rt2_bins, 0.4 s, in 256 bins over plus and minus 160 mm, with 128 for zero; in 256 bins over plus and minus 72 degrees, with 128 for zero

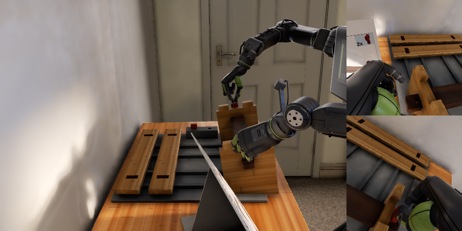R 425 -254 204, -11 19 -98, 99 -7 -13, 0, tips 15 41 123, 17 52 124, 6 44 73, -10 41 65, -21 39 58. L 447 185 194, -11 -67 -73, -99 1 14, 44, tips 15 -6 124, 15 -87 125, 6 -43 74, -10 -40 66, -21 -39 60. Base. Camera 625 1031 599, 4 -94 -33, -100 -2 -6

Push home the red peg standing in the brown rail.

0 125 129 116 128 128 128 255 128 130 127 128 125 127 128 128 128 128 128 128 128 128 127 127 128 128 128 128 128 139 128 128 128 128 128 128 128 128 128 128 128 128 128 128 128 128 128 128
